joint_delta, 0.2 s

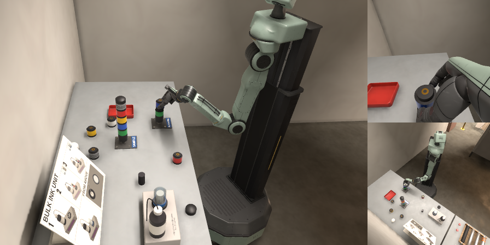R joints 25 0 131 -46 -99 97, 413 -334 150, 48 -40 -78, -64 -77 0, 27, tips 19 24 148, 20 85 150, 8 54 76, -13 51 67. Torso joints 595. Base. Camera 1097 879 1106, -45 -65 -61, -85 52 8

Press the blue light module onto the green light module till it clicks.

R501496490502512510485t504526494i504475493m500499501r500499501 B500500500
